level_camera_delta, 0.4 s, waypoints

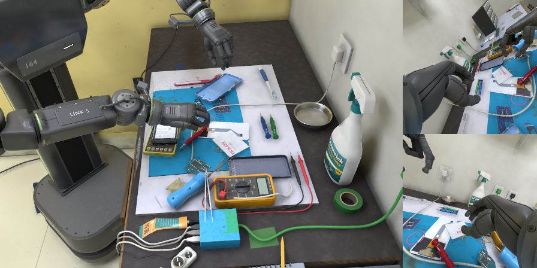R -35 606 682, 50 79 35, 86 -44 -26, 20, tips 13 24 104, 20 57 105, 5 56 104, -8 34 55, -18 33 49. L 26 535 837, 16 97 -21, -58 26 77, 33, tips 13 -16 104, 20 -62 106, 5 -61 105, -8 -33 55, -18 -33 50. Camera 707, -3 69 72, 100 5 0

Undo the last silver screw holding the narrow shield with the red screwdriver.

R485524505490541541504t500497500i500501500m500502500r500500501l500500501 L500500500500500500499t500500500i500500500m500500500r500500500l500500500
